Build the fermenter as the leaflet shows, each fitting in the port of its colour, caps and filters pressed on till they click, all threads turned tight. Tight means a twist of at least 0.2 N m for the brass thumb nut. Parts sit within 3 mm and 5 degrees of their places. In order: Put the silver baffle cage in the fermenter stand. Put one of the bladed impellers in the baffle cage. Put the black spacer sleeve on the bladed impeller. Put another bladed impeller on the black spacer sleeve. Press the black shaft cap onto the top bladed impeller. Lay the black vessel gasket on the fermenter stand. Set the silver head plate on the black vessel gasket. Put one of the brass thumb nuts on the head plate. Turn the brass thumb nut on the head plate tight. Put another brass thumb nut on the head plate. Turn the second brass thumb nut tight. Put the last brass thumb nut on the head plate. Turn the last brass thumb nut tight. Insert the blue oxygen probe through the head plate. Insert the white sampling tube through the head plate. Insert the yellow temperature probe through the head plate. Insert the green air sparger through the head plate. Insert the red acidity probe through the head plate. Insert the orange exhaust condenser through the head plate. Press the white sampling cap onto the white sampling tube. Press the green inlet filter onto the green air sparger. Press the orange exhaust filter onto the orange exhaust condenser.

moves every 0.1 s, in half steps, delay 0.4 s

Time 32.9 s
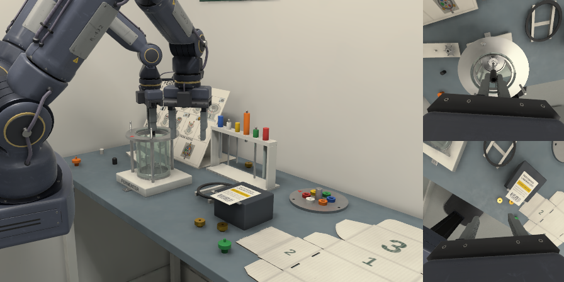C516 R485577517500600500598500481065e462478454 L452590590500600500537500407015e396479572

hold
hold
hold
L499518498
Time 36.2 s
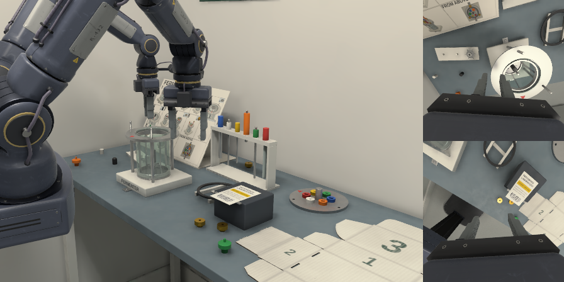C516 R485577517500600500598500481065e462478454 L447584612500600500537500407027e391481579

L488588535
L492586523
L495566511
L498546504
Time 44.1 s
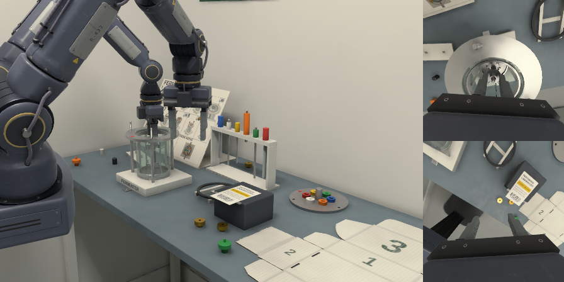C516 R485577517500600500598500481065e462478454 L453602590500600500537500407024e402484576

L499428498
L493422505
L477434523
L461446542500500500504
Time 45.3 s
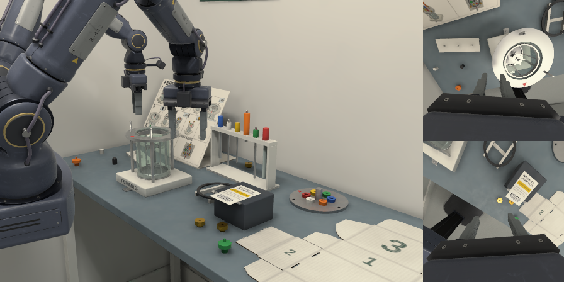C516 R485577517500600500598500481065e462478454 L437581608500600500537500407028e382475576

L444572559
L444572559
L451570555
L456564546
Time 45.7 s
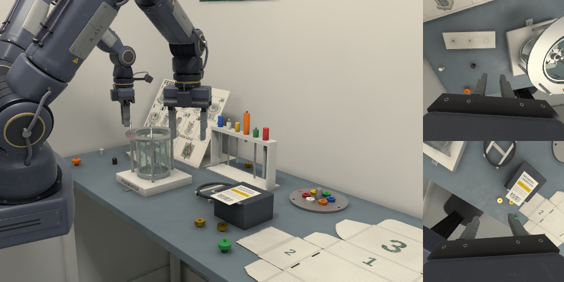C516 R485577517500600500598500481065e462478454 L425595622500600500537500407028e382481584

L469554529
L483538514
L493526505
L498514501
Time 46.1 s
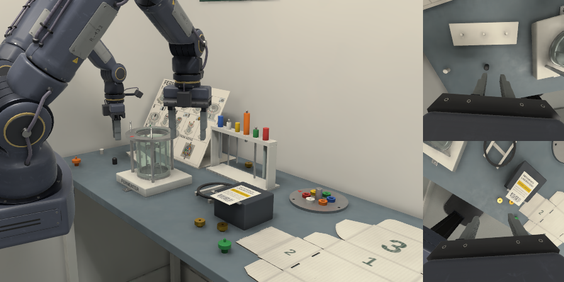C516 R485577518500600500598500481065e462478454 L414611634500600499537499407028e381490594

L499506498
hold
hold
hold
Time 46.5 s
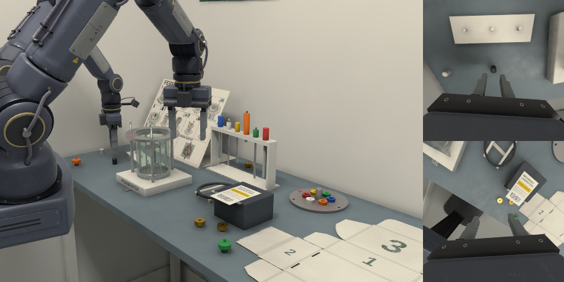C516 R485577518500600500598500481065e462478454 L411619637500600500537500407028e382497599

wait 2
L499514498
L500530497
L499546496
L499546498
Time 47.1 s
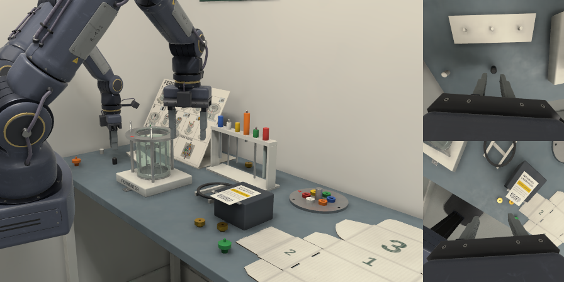C516 R485577518500600500598500481065e462478454 L411619637500600500537500407028e382498600

L499540498
L499526498
L498516497
L499510498
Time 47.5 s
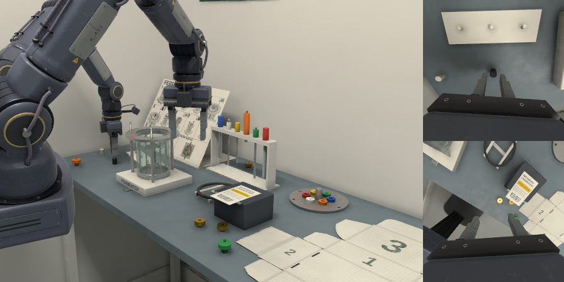C516 R485577518500600500598500481065e462478454 L411627637500600500537500407028e384502602

hold
hold
L499498498500500500472
hold
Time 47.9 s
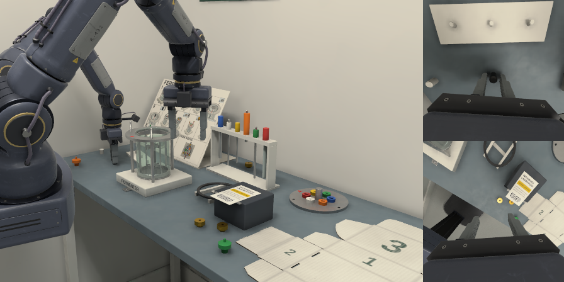C516 R485577518500600500598500481065e462478454 L410632637500600500537500407028e385507604

hold
hold
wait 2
L500494497
L501474494
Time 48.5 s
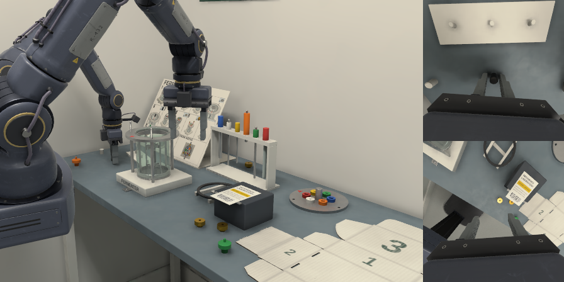C516 R485577518500600500598500481065e462478454 L410633637500600500537500407020e385507604

L505450489
L520428476
L534418461
L541414451
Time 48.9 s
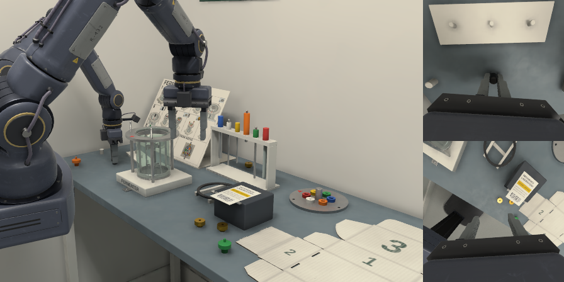C516 R485577518500600500598500481065e462478454 L411632637500600500537500407017e385507604

L543414447
L542418448500500500500
L545416449
L545416449
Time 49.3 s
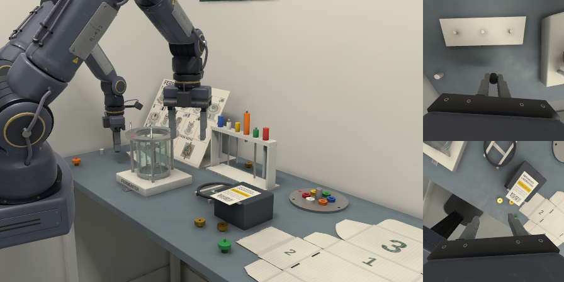C516 R485577518500600500598500481065e462478454 L416617632500600500537500407017e385497598

L543418447
L545418446
L547422445
L552428441
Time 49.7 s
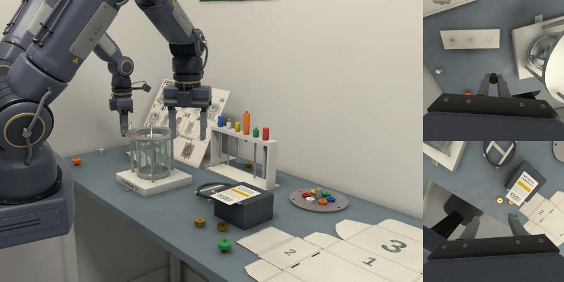C516 R485577517500600500598500481065e462478454 L425600621500600500537500407017e385485587

L554442437
L557470432
L554500435
L554526437
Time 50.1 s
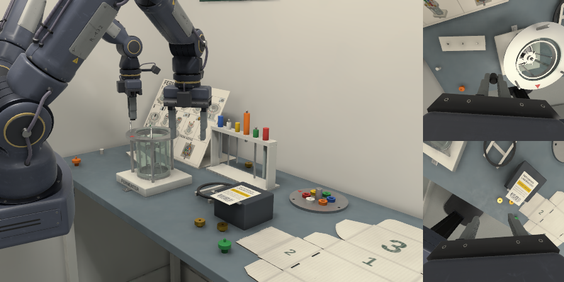C516 R485577517500600500598500481065e462478454 L435583610500600500537500407017e382477578

L548540444
L531542464
L515540480
L503540493
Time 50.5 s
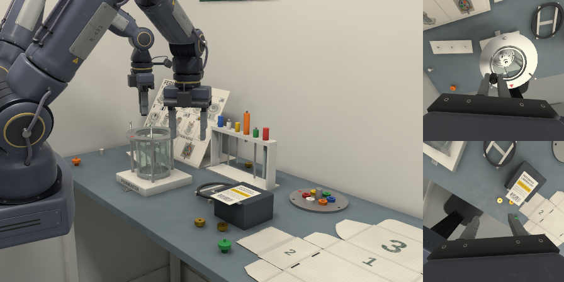C516 R485577517500600500598500481065e462478454 L447579596500600500537500407017e386475573

L499536498
L497528500
L499516498
L499506498
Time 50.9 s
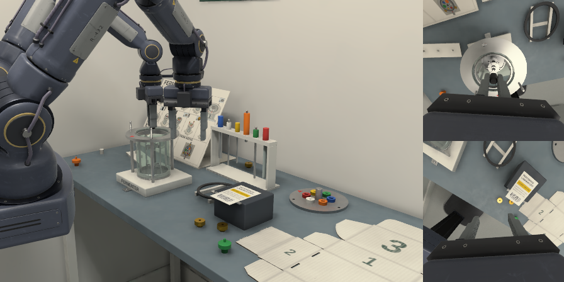C516 R485577517500600500598500481065e462478454 L453588590500600500537500407017e395478572

hold
hold
hold
L497500500
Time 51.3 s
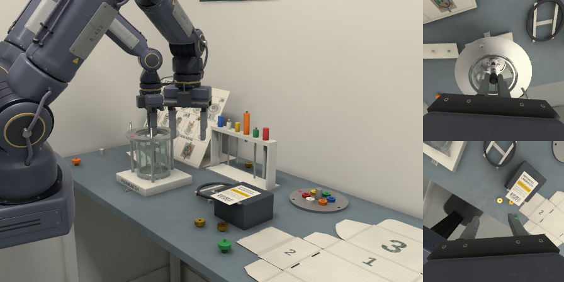C516 R485577517500600500598500481065e462478454 L453593590500600500537500407017e398480573

L497504500
L497506500
L499508498
L499510498
L499510498
L497510500
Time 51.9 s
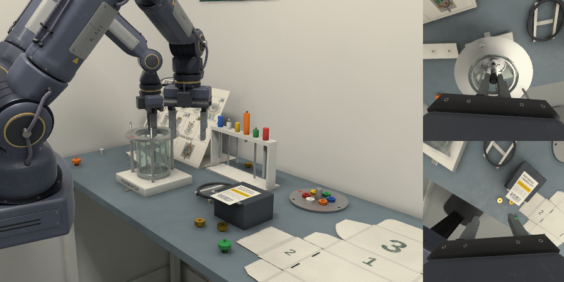C516 R485577517500600500598500481065e462478454 L453594590500600500537500407017e398481573

L497510500
L499510498
L499508498
L499508498
